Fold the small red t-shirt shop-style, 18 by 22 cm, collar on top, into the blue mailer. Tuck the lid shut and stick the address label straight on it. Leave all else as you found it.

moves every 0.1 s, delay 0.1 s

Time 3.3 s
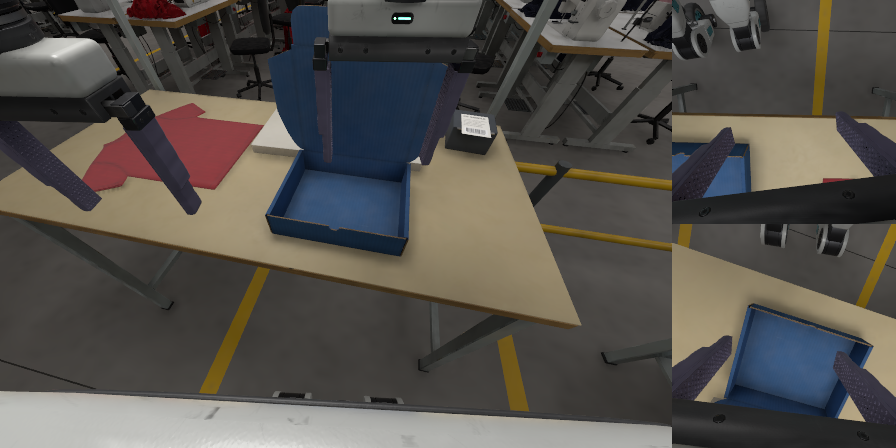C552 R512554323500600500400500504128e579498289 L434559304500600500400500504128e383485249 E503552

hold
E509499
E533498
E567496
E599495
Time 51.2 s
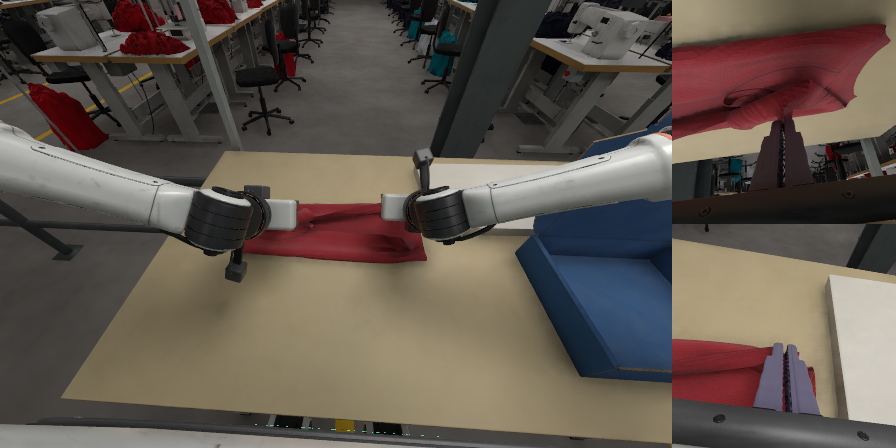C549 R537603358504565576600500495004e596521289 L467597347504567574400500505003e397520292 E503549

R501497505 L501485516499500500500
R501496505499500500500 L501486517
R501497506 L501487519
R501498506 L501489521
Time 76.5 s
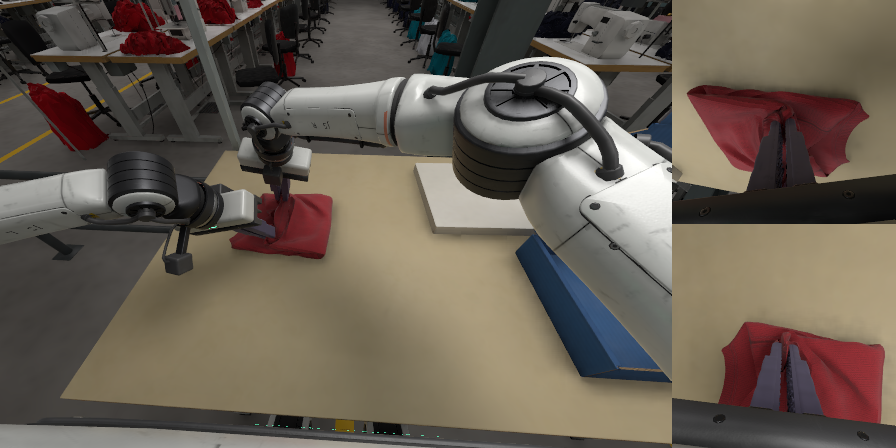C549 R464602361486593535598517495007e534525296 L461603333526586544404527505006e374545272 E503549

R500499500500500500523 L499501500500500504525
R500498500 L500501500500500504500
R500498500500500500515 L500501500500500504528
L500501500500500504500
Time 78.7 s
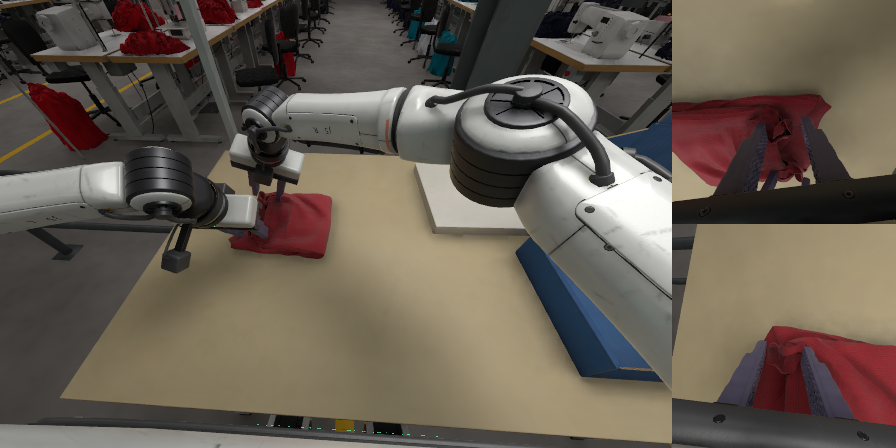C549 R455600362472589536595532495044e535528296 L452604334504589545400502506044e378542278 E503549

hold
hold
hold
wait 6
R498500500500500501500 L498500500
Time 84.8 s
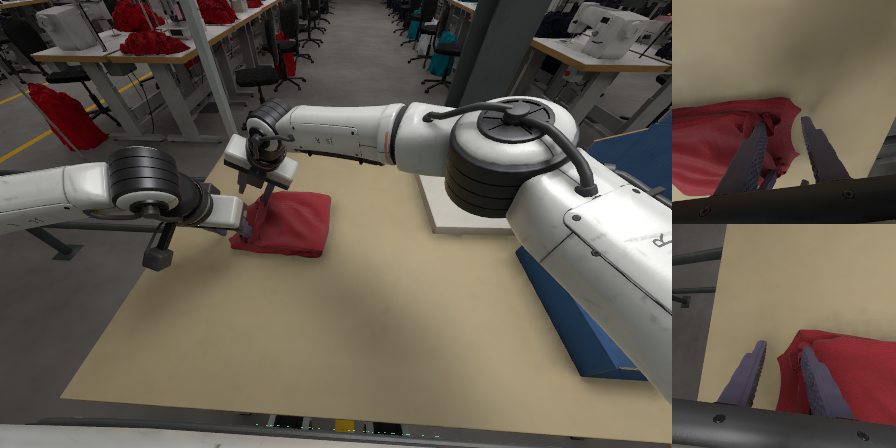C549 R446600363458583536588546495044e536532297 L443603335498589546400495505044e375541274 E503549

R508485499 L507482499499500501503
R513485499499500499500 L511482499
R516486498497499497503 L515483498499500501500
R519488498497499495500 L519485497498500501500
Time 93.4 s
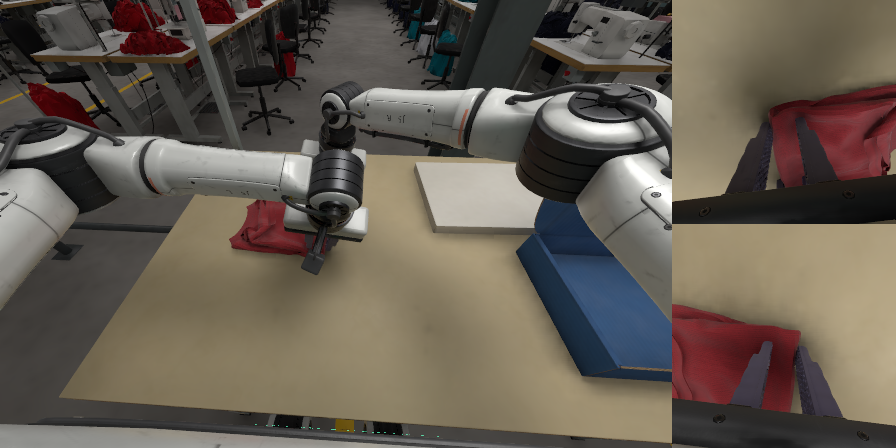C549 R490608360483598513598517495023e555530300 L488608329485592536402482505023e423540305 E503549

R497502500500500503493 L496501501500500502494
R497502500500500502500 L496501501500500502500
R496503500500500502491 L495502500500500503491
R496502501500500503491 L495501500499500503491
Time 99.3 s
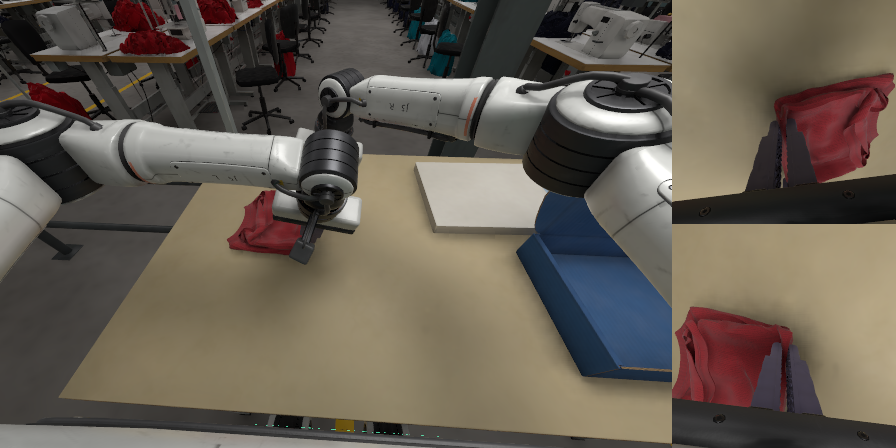C549 R485601360477596515597524495007e556528300 L483601329481592536403478505007e421536304 E503549

R495480500 L495481500500500499500e491479497
R495479500501500499500 L496480499500500498500e490480496
R496480500501500499500 L495479500500500498500e490488496
R496477500 L496477500500500498500
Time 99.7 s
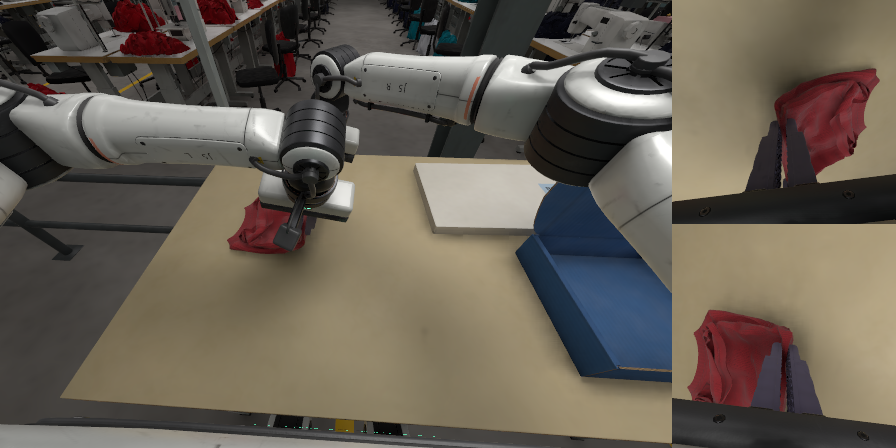C549 R483593360478596516597523494007e553524299 L481593329484592536402481505007e417529303 E503549

R497477500501500500500 L497477499500500498500
R497476500502500500500 L498477500500500498500
R497476500 L498476500500500498500
R499475500501500499500 L499475500500500498500e494484495
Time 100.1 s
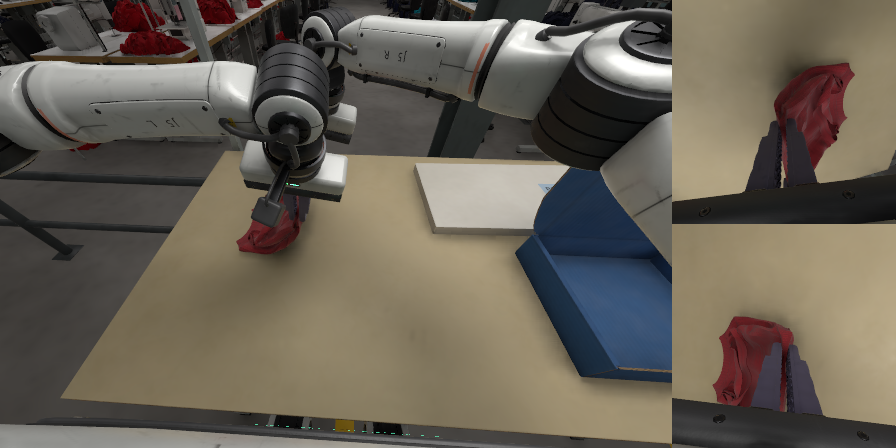C549 R481583360479596518597523495007e552519298 L480583329487592536401484505007e413525301 E503549

R500475499501500499500 L500475500500500497500e495478493
R501474499 L501475499500500497500e496479493
R502474500501500500500 L502474499500500497500
R503475500501500499500 L504474500
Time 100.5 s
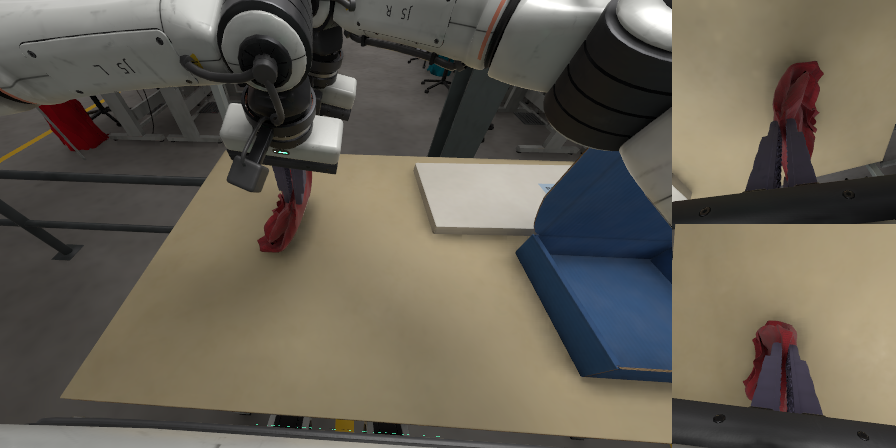C549 R481572360479596519597522495007e551513296 L480571328491593536401488506007e411516299 E503549

R505475500502501499500 L506475500500500498500
R507475499 L507476499501500497500e503484495
R509475499501500500500 L508477499501500497500e503479493
R510477499501500500500 L510478498500500497500e506481494
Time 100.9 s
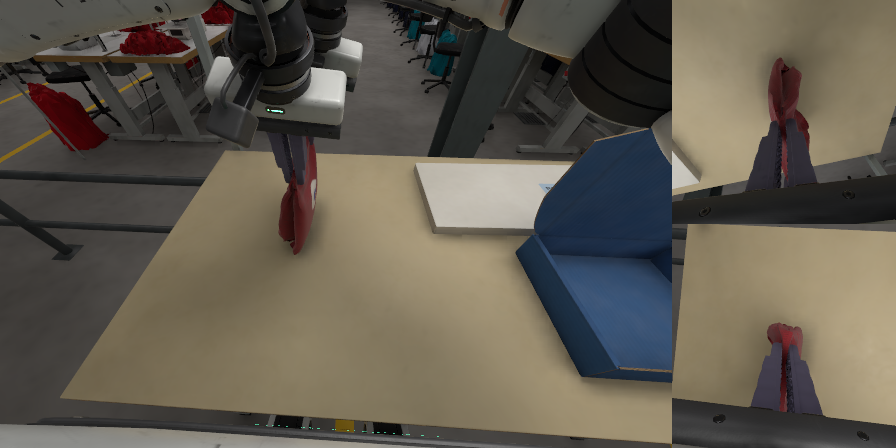C549 R483561359481596522598521495007e551508294 L482560328494593537400492505007e412510297 E503549

R512479499 L513478499500500497500
R513481498501500499500 L514480499
R514481499 L515482499500500498500
R516483498501500499500 L516484498500500497500
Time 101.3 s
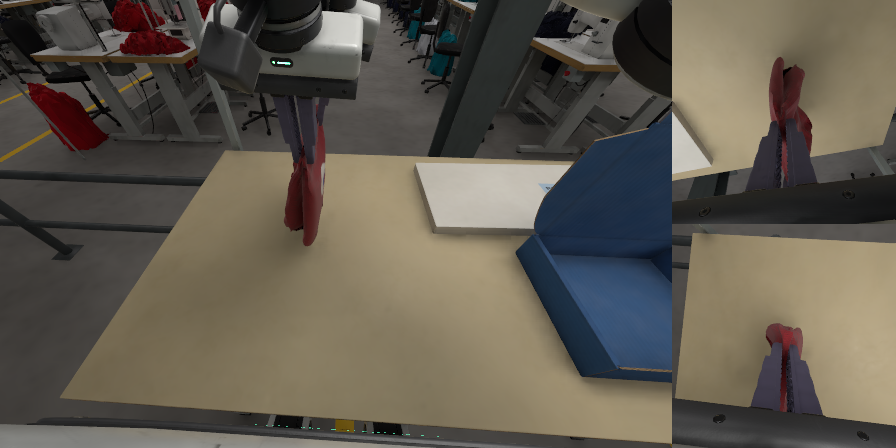C549 R489551359481595523598521495007e554503293 L487551328498593537400495505007e416504295 E503549

R517485499 L516485499501500497500
R517488499501500500500 L517487499501500498500
R517489499501501500500 L517490498500500498500
R517491498 L517491498500500497500
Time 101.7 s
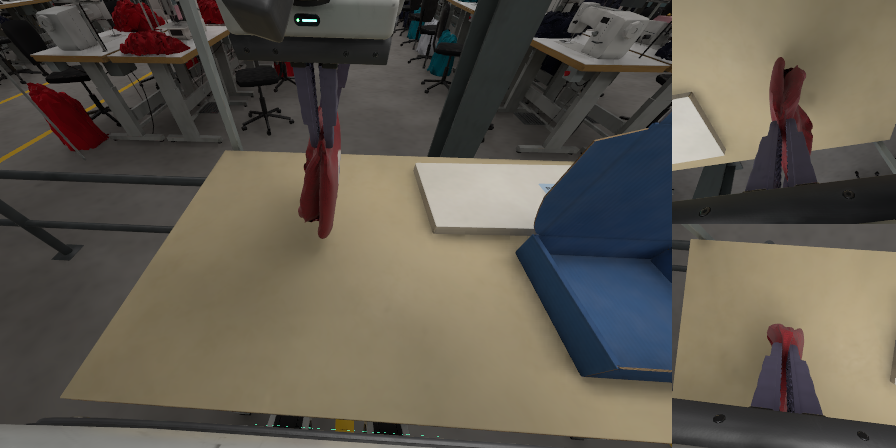C549 R496544358482595525598520495007e560500291 L494544327501593537400499505007e422501295 E503549

R516492498501500499500 L516492499
R515494499 L515494499501500498500
R514495499e511494495 L514495499
R513496499 L513496499500500498500
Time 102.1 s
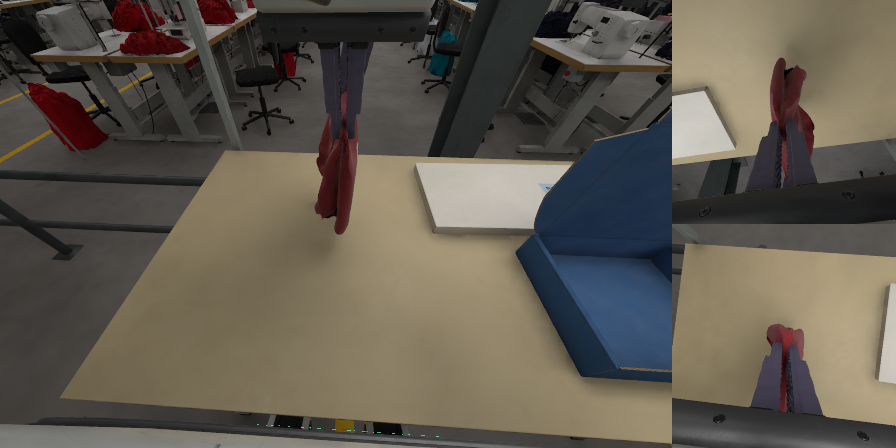C549 R503541358483595526598519495007e566498290 L501541326503593537400502505007e427499295 E503549

R511497499501500500500 L511497499
R507498500 L507498499
hold
L500500500
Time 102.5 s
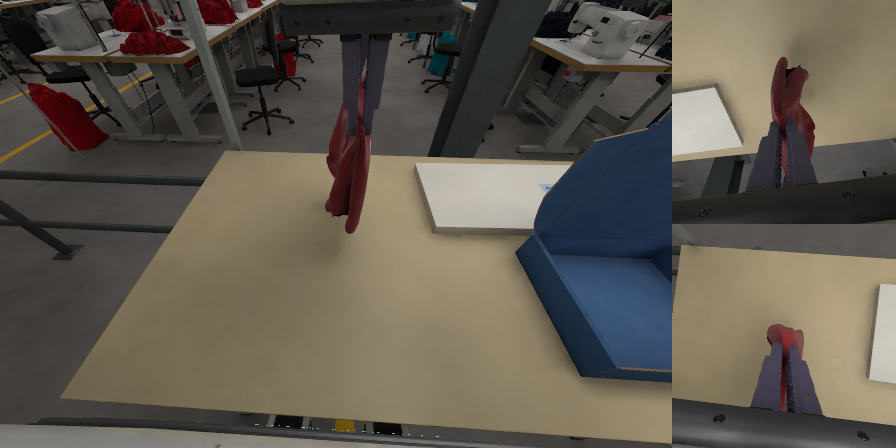C549 R507539357483595527598519495007e570496288 L506539326505593537400503505007e431498295 E503549

hold
hold
hold
hold
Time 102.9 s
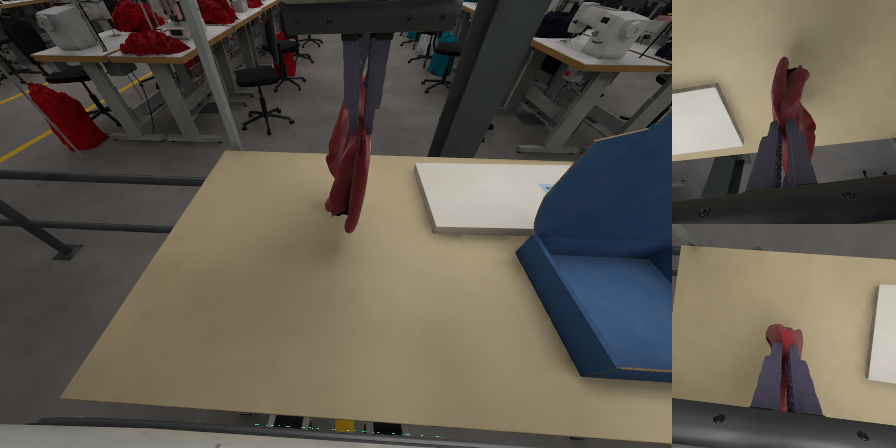C549 R508539357483595527598519495007e570496288 L506539326505593537400503505007e431498295 E503549

hold
hold
hold
hold
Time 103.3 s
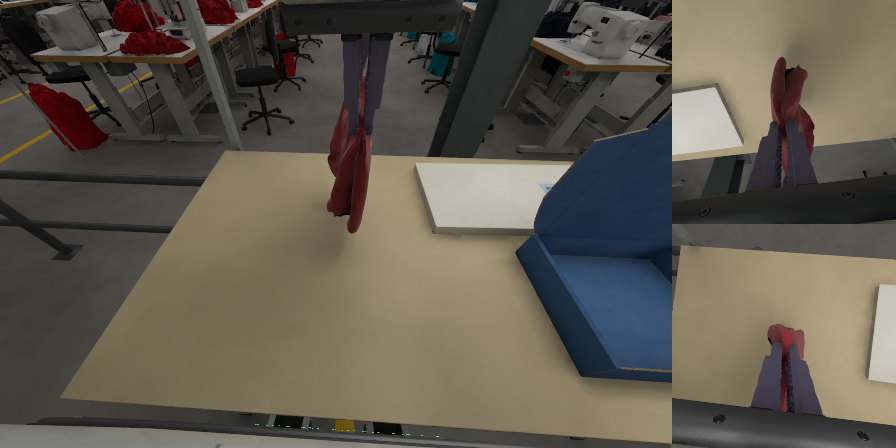C549 R508539357483595527598519495007e570496288 L506539326505593537400503505007e431498295 E503549

hold
hold
hold
hold
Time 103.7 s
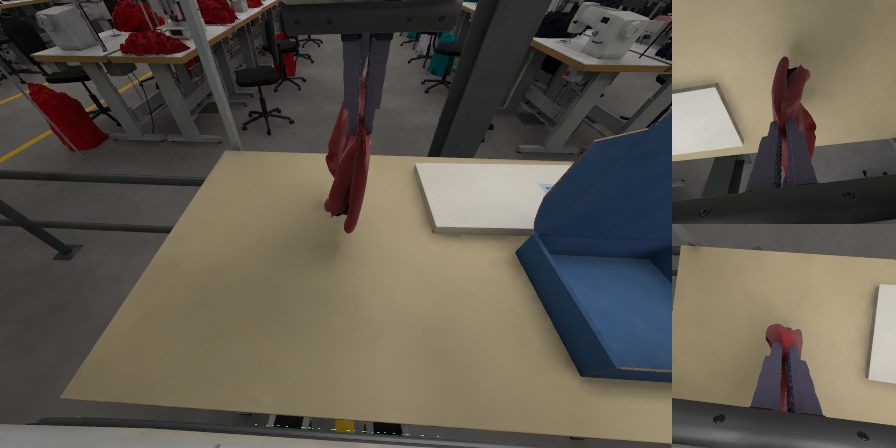C549 R508539357483595527598519495007e570496288 L506539326505593537400503505007e431498295 E503549

hold
B499500502
B498500507
B496500514
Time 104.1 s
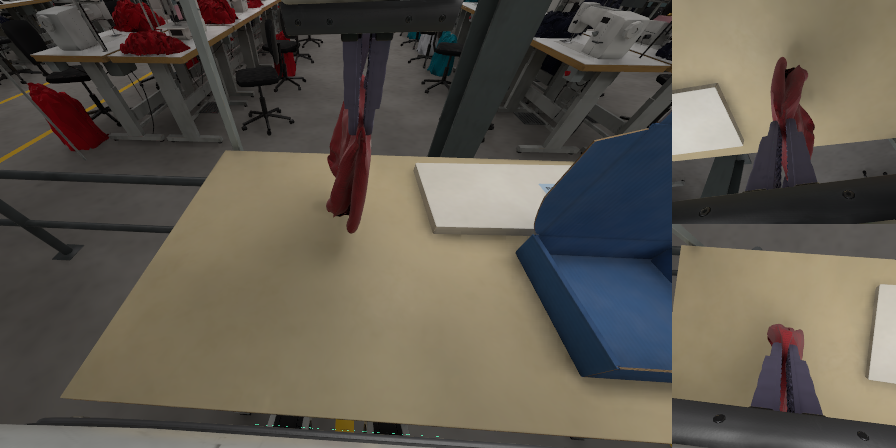C549 R508539357483595527598519495007e570496288 L506539326505593537400503505007e431498295 E503549

B494500521
R499500499 B492500527
L499500500 B491500533
R499500500 L499500500 B489499540
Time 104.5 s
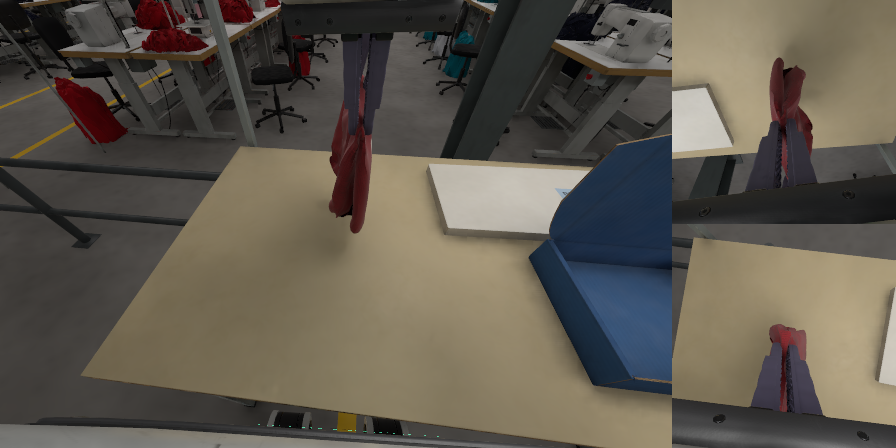C549 R507539357483595527598519495007e570496288 L506539326505593537400503505007e431498295 E503549

B487499546
B485499552
R499499500 B484499557
B483499561
